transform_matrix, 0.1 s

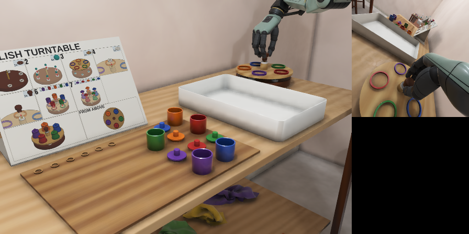R 671 -263 934, -2 1 -100, 15 99 1, 28, tips 20 31 149, 31 77 150, 8 79 150, -13 49 79. Base. Camera -123 1044 1245, 67 -64 -38, -69 -72 -1
matrix: -0.988 0.151 -0.017 0.671 0.151 0.988 0.014 -0.263 0.019 0.011 -1.000 0.934; gripper: 0.028; thumb: 0.020 0.031 0.149; index: 0.031 0.077 0.150; middle: 0.008 0.079 0.150; ring: -0.013 0.049 0.079
base: 0.000 0.000 0.000

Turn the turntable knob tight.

matrix: -0.981 0.194 -0.016 0.671 0.194 0.981 0.015 -0.263 0.019 0.012 -1.000 0.933; gripper: 0.011; thumb: 0.020 0.040 0.147; index: 0.030 0.072 0.148; middle: 0.008 0.075 0.148; ring: -0.013 0.049 0.076
